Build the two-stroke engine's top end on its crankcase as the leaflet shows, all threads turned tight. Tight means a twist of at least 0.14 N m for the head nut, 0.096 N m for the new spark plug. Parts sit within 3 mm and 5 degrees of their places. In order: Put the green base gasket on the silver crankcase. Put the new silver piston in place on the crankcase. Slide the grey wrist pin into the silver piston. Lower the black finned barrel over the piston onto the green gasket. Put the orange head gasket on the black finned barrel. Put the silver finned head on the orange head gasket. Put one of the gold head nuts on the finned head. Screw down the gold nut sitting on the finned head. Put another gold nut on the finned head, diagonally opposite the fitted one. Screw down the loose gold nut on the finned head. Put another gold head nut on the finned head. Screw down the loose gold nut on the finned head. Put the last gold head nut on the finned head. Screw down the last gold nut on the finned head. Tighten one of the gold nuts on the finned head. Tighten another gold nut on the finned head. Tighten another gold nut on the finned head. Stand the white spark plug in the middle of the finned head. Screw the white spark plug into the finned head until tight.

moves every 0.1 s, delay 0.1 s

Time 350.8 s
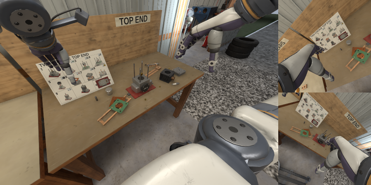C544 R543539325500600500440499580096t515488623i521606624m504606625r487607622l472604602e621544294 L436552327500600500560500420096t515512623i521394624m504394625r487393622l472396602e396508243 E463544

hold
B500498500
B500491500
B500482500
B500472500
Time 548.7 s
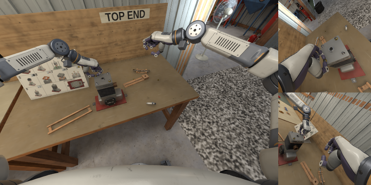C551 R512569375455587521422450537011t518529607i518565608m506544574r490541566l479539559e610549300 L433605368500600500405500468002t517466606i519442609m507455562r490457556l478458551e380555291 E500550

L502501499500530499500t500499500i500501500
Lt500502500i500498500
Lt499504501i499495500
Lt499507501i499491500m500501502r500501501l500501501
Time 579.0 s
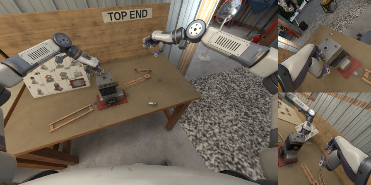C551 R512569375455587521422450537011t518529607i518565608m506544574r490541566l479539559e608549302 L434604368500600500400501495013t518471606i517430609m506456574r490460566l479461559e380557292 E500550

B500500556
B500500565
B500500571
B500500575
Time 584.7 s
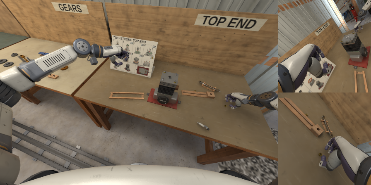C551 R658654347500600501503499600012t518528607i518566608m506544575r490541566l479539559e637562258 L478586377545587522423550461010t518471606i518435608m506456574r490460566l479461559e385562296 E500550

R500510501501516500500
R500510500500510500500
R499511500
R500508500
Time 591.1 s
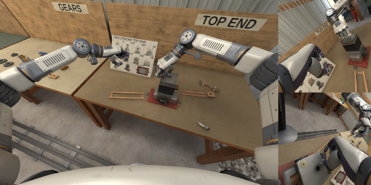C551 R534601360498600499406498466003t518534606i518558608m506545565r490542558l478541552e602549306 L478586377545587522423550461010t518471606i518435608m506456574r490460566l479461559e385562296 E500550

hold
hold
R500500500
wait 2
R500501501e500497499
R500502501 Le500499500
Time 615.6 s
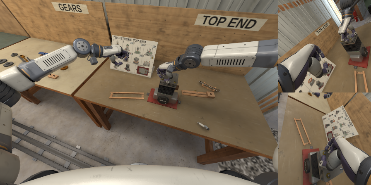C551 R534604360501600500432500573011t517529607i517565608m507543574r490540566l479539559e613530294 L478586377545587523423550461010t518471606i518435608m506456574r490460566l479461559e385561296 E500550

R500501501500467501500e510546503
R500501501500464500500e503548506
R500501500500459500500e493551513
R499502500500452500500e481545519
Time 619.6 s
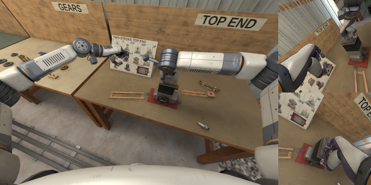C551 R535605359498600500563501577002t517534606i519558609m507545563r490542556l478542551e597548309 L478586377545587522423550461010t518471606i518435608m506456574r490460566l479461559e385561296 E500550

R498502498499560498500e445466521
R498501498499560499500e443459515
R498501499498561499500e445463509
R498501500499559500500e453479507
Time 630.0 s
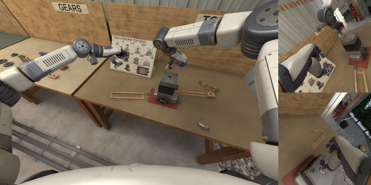C551 R561597377509600502598490518032t516514608i516579609m506543574r490540566l478539559e580523310 L478586377545587522423550461010t518471606i518435608m506456574r490460566l479461559e385562296 E500550

R549512510501470496500e561521481
R547522508502470496500e558526478
R544531506502471497500e553528475
R541538503503471497500e550532472
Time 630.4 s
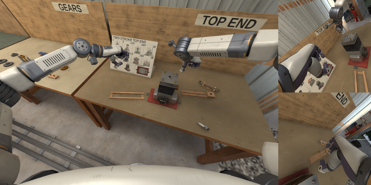C551 R580605381512599508581486557032t516514608i516579609m506543574r490540566l478539559e604532302 L478586377545587522423550461010t518471606i518435608m506456574r490460566l479461559e385562296 E500550

R540543501503470497500e547534468
R540546499503470498500e543536465
R540547500503470499500e537533464
R541547500504471499500
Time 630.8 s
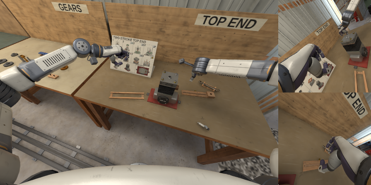C551 R597622382510598517549481585032t516514608i516579609m506543574r490540566l478539559e621546288 L478586377545587523423550461010t518471606i518435608m506456574r490460566l479461559e385561296 E500550

R540545500504471499500
R537542500504473499500
R532535501504477500500
R522525500502484500500
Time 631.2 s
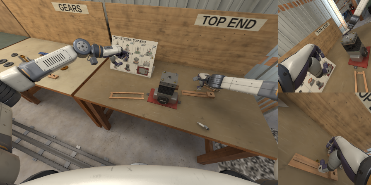C551 R611639382504597524514475596032t516514608i516579609m506543574r490540566l478539559e628555280 L478586377545587523423550461010t518471606i518435608m506456574r490460566l479461559e385562296 E500550

R514516500501491500500
R506507501501496500500
hold
hold
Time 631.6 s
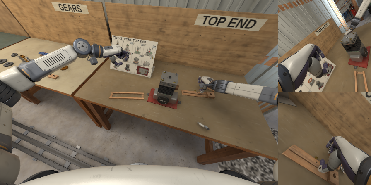C551 R615643382502597526506474596032t516514608i516579609m506543574r490540566l478539559e628557280 L478586377545587522423550461010t518471606i518435608m506456574r490460566l479461559e385562296 E500550

R500500500
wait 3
Rt504502501i500503502m500500501
Rt527516504i500519506m500499515r500500505l501500501
Rt547537497i504542502m498529545r499509535l500500516
Rt549556482i506550493m497581544r494551554l493521540
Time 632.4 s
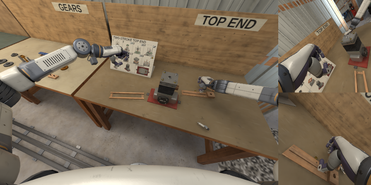C551 R615643382502597526506474596030t532522612i515591614m506542584r490539569l479539560e628558279 L478586377545587522423550461010t518471606i518435608m506456574r490460566l479461559e385562296 E500550

Rt525565468i508541484m499602514r493596531l481562537
Rt499556465i508521487m501577486r494589501l480579510
Rt486535478i506508493l488558489
Rt491513490i502499502m500507494l497523488
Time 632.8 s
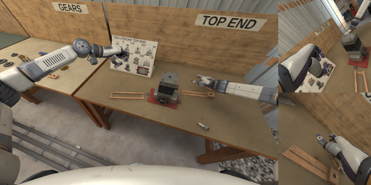C551 R615643382502597526506474596033t569595577i525640600m504644610r483632609l460607598e628558279 L478586377545587522423550461010t518471606i518435608m506456574r490460566l479461559e385562296 E500550

Rt494495506i494478518m499480513r501495503l501503497
Rt492478514i490445528m499432515r502457516l502483510
Rt481465514i493421521m501404483r505414497l511441508
Rt470457503i498430507m503423455r506415461l517425479
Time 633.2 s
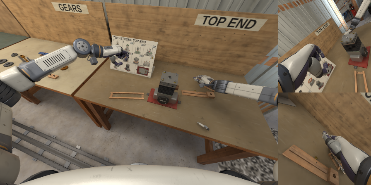C551 R615643382502597526506474596011t559594581i520618618m503621623r484625613l460613594e628558279 L478586377545587522423550461010t518471606i518435608m506456574r490460566l479461559e385562296 E500550

Rt469463494i501459497m502464454r506449451l513445461
Rt480477494i500488498l509480463
Rt491490497i500497499m500499492
Rt498498499r500500494l501500495
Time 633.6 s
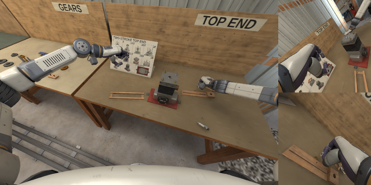C551 R615643382502597526506474596000t524547582i517552626m506543576r490540572l477539563e628558279 L478586377545587522423550461010t518471606i518435608m506456574r490460566l479461559e385562296 E500550

R500503501t498498498i500496499m500500499r500500495l500500498
R500507502
R500513503t498498499
R501517504
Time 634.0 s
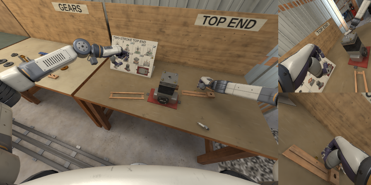C551 R615645383502597526506474596000t522545580i517548625m506543574r490540567l477539560e627560280 L478586377545587522423550461010t518471606i518435608m506456574r490460566l479461559e385562296 E500550

R501517504
R500515504
R500510503
hold
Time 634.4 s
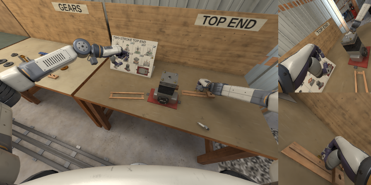C551 R615652384502597526506474596000t521544580i517548624m506543574r490540566l477539560e625565282 L478586377545587522423550461010t518471606i518435608m506456574r490460566l479461559e385562296 E500550

hold
hold
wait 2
R500503499
R501505499
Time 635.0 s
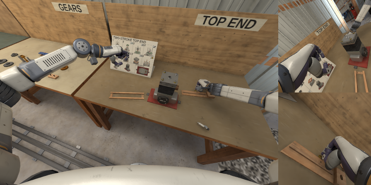C551 R615652385502597526506474596000t521544580i517548624m506543574r490540566l477539560e625565282 L478586377545587522423550461010t518471606i518435608m506456574r490460566l479461559e385562296 E500550

R501505499
R500504499
R500503500
R501502502
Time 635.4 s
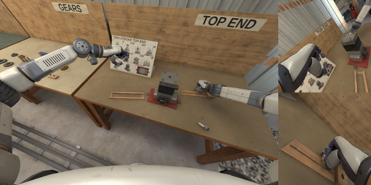C551 R615654384502597526506474596000t521544580i517548625m506543574r490540566l477539560e625567282 L478586377545587522423550461010t518471606i518435608m506456574r490460566l479461559e385562296 E500550

R501501504
R501501505
R501501507
R502500509
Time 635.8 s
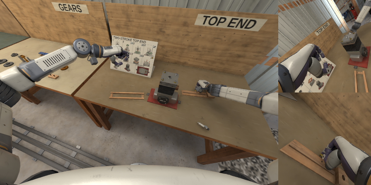C551 R616655386502597526506474596000t521544580i517548625m506543574r490540566l477539560e624567284 L478586377545587522423550461010t518471606i518435608m506456574r490460566l479461559e385562296 E500550

R501500510
R501499509
R501497507
R501494505
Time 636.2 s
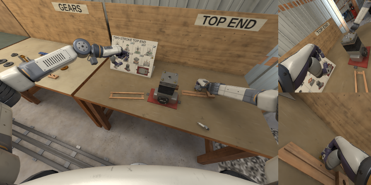C551 R616655389502597526506474596000t521544580i517548625m506543574r490540566l477539560e621567287 L478586377545587522423550461010t518471606i518435608m506456574r490460566l479461559e385562296 E500550

R501490501
R500486499
R500481497
R500478497
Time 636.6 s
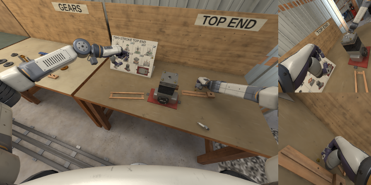C551 R616651390502597526506474596000t521544580i517548625m506543574r490540566l477539560e622564287 L478586377545587522423550461010t518471606i518435608m506456574r490460566l479461559e385562296 E500550

R500481497e504480497
R500488498e501486501
hold
R500499500
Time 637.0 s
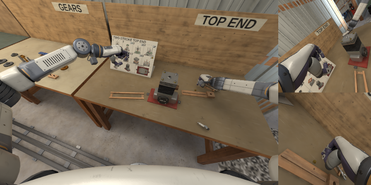C551 R616643389502597526506474596000t521544580i517548625m506543574r490540566l477539560e623556286 L478586377545587522423550461010t518471606i518435608m506456574r490460566l479461559e385562296 E500550

R500500500
hold
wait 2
R499504496
R498508493
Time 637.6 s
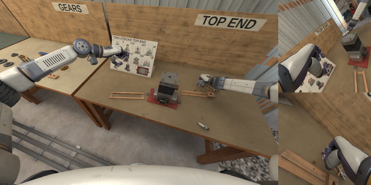C551 R616643389502597526506474596000t521544580i517548625m506543574r490540566l477539560e623556286 L478586377545587522423550461010t518471606i518435608m506456574r490460566l479461559e385562296 E500550

R498511490
R498512488
R498513487
R497513488
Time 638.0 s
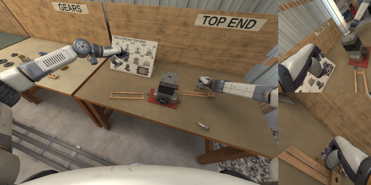C551 R615648385502597526506474596000t521544580i517548625m506543574r490540566l477539560e626561282 L478586377545587522423550461010t518471606i518435608m506456574r490460566l479461559e385562296 E500550

R498512491
R500510495
R500508500
R501507503
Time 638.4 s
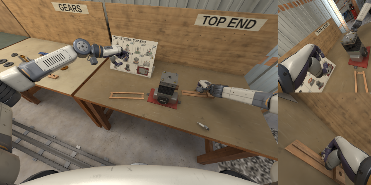C551 R615653381502597526506474596000t521544580i517548625m506543574r490540566l477539560e627565280 L478586377545587522423550461010t518471606i518435608m506456574r490460566l479461559e385562296 E500550

R501504507
R502501509
R503499511
R503499511
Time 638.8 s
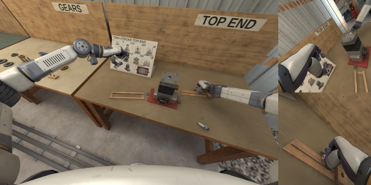C551 R615654384502597526506474596000t521544580i517548625m506543574r490540566l477539560e625566282 L478586377545587522423550461010t518471606i518435608m506456574r490460566l479461559e385562296 E500550

R502498510
R502494507
R501484503
R501475498
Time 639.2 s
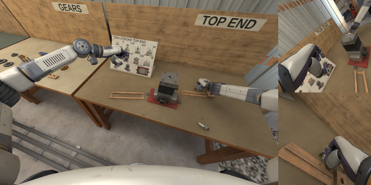C551 R616653388502597526506474596000t521544580i517548625m506543574r490540566l477539560e623565286 L478586377545587522423550461010t518471606i518435608m506456574r490460566l479461559e385562296 E500550

R500474496
R500480497
R500489499
hold
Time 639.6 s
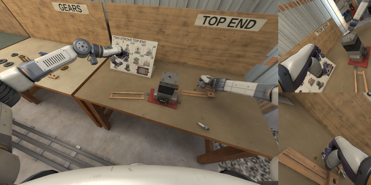C551 R616643387502597526506474596000t521544580i517548625m506543574r490540566l477539560e625557284 L478586377545587523423550461010t518471606i518435608m506456574r490460566l479461559e385562296 E500550

hold
R500500500
hold
hold
hold
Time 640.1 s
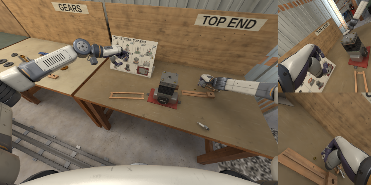C551 R616642387502597526506474596000t521544580i517548625m506543574r490540566l477539560e625556284 L478586377545587522423550461010t518471606i518435608m506456574r490460566l479461559e385562296 E500550

hold
Rt500500502i500503501
Rt499498518i498517504
Rt497481538i497538504l501500499
Rt495458540i498544500
Rt495448524i500541495
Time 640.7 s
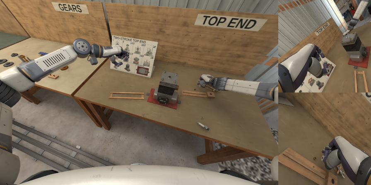C551 R616642387502597526506474596000t520541599i515565628m506543574r490540566l477539560e625556284 L478586377545587522423550461010t518471606i518435608m506456574r490460566l479461559e385562296 E500550

Rt498464507l501500500
Rt499482499
Rt500493498i500503499
hold
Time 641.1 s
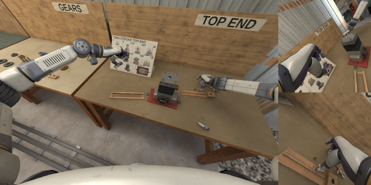C551 R616642387502597526506474596069t515491624i515605624m506543574r490540566l479539559e625556284 L478586377545587522423550461010t518471606i518435608m506456574r490460566l479461559e385562296 E500550

hold
hold
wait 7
R500500500500503501500t500514502i500485502
R500501500499506501500t500517499i500482497
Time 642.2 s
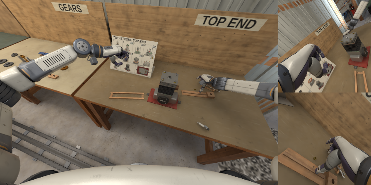C551 R616642387502597526506474596071t515489623i515605624m506543574r490540566l479539559e625556284 L478586377545587522423550461010t518471606i518435608m506456574r490460566l479461559e385562296 E500550

R499502500497513501500t500516496i500484495
R498502501496519501500t500512489i501486483e496506505
R498503501495525501500t501511485i501489486
R499505500495528501500t501511487i501490490
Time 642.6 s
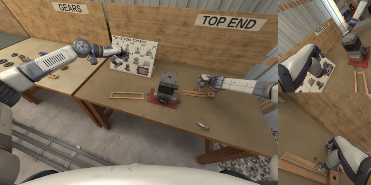C551 R616643387505598521527478594037t516510617i516580613m506543574r490540566l479539559e623557286 L478586377545587522423550461010t518471606i518435608m506456574r490460566l479461559e385562296 E500550

R499504501495530502500t501513492i501490497
R500505501495531503500t501510497i501495499e480501522
R499505501495530503500t500504499i500495500
R499504502496530503500i500496500
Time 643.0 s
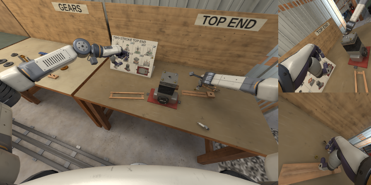C551 R616645387508599512560485579020t517522606i517570607m506543574r490540566l479539559e618559292 L478586377545587522423550461010t518471606i518435608m506456574r490460566l479461559e385562296 E500550

R499504501496530504500
R500503501497529504500t500502500
R500504500497527504500t501504500
R500503500498523504500t501500500i500499500
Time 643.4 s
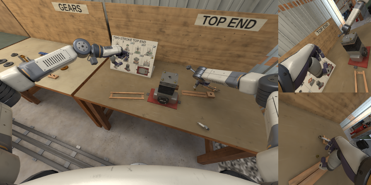C551 R616647387506600504588493547017t517523606i517567608m506543574r490540566l479539559e609562300 L478586377545587522423550461010t518471606i518435608m506456574r490460566l479461559e385562296 E500550

R500502500498517503500t500502499i500496499m500500499r500500498l500500499
R500501501499510501500t500501500i500499500m500501500r500500499l501500500
R500501500500505500500t500504499i501497499m500500499r500501498l500500499
Rt500501501i500502501m500500501r500500501l500500501
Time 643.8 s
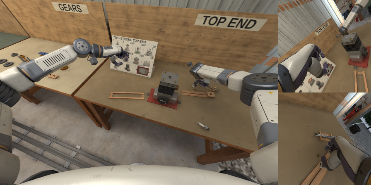C551 R616648386502600500597498524013t517526606i518565607m506543573r490540565l479539559e602565305 L478586377545587522423550461010t518471606i518435608m506456574r490460566l479461559e385562296 E500550

R500500500500500500500
hold
hold
R501506500500502500500t500499500e494502505
R501512500500505500500
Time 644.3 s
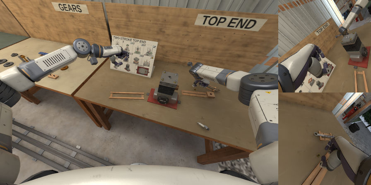C551 R616648386502600501598498522013t517527607i518567608m506543574r490540566l479539560e601566306 L478586377545587522423550461010t518471606i518435608m506456574r490460566l479461559e385562296 E500550

R501520500500509500500
R501525500500510500500
R501523500500507500500
R501515500500503500500
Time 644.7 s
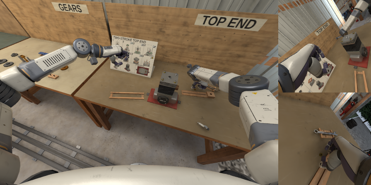C551 R616657386501600500599499510014t517527607i518567608m506543574r490540566l479539560e593573308 L478586377545587522423550461010t518471606i518435608m506456574r490460566l479461559e385562296 E500550

R500507499
R500503499
hold
hold
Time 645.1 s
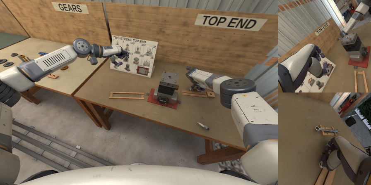C551 R616660386501600500600499509014t517527607i518567608m506543574r490540566l479539560e591575309 L478586377545587523423550461010t518471606i518435608m506456574r490460566l479461559e385562296 E500550

hold
R500501501
R500502501t500505500i500495500
R499502500
Ri500495500
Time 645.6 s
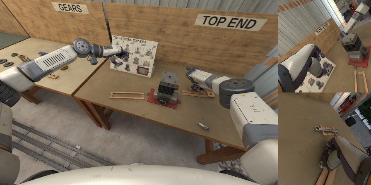C551 R616660386501600500600499509012t517527607i518566608m506543574r490540566l479539560e591576309 L478586377545587522423550461010t518471606i518435608m506456574r490460566l479461559e385562296 E500550

Ri501495500
Rt500502500i500495500
Ri500495500
Rt500503500i500495500
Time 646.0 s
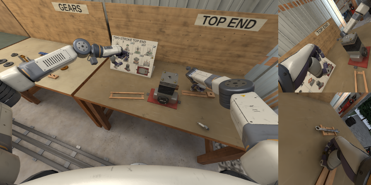C551 R616660386501600500600499509005t517532607i518559608m506543574r490540566l479539560e591576309 L478586377545587523423550461010t518471606i518435608m506456574r490460566l479461559e385562296 E500550

Rt500500499i500499499
Rt501502498i501498498m500500498r500501498l500500498
Rt501503498i501497498m500500497r500500497l501500497
Ri501496499m500500497r500500497
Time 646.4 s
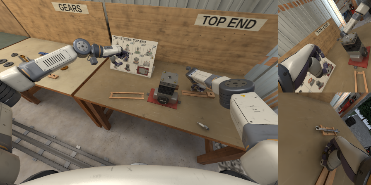C551 R616660386501600500600499509003t517532606i518558607m506543574r490540566l478539559e591576309 L478586377545587522423550461010t518471606i518435608m506456574r490460566l479461559e385562296 E500550

Rt500503499m500500497r500500497l501501497
Rm500500497r500500497
Ri500496498m500500497r500500497l500500498
Rm500500497r500500497l500500498
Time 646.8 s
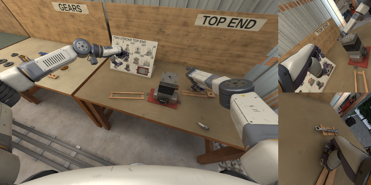C551 R616660386501600500600499509002t518534606i519558608m506543570r490540562l479540556e591576309 L478586377545587523423550461010t518471606i518435608m506456574r490460566l479461559e385562296 E500550

hold
R500499500m500500497r500501498l500501498
R500494500
R500486500
